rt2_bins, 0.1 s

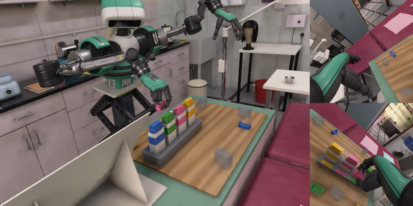R 488 -260 171, 2 1 -100, 100 1 2, 21, tips 15 31 123, 24 66 125, 6 66 125, -10 42 57, -22 41 51. L 584 168 365, 1 -1 -100, -100 0 -1, 96, tips 15 12 123, 21 -106 124, 4 -106 125, -13 -107 122, -28 -104 102. Base. Camera 997 -918 546, -58 71 -40, 79 60 -9

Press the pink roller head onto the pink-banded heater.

0 139 137 134 127 127 128 239 128 128 128 128 128 128 128 128 128 128 128 128 128 128 128 128 128 128 128 128 128 0 128 128 128 128 128 128 128 128 128 128 128 128 128 128 128 128 128 128
